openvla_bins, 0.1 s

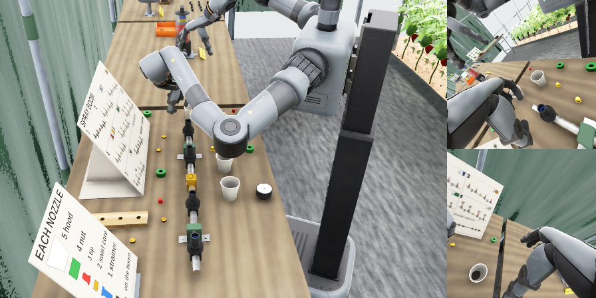R -104 -363 1555, -2 82 57, -94 -22 27, 96, tips 17 -13 122, 29 106 123, 6 107 125, -18 107 121. L -154 -138 1464, -2 82 57, -43 51 -74, 26, tips 17 -18 108, 27 -79 113, 6 -43 75, -13 -40 67. Base. Camera 1716, 2 -82 -57

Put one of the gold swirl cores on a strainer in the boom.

128 128 128 128 128 128 255 128 128 128 128 128 128 128 128 128 128 128 128 125 131 132 128 128 128 44 128 128 128 128 131 128 128 128 128 128 128 128 128 128 128
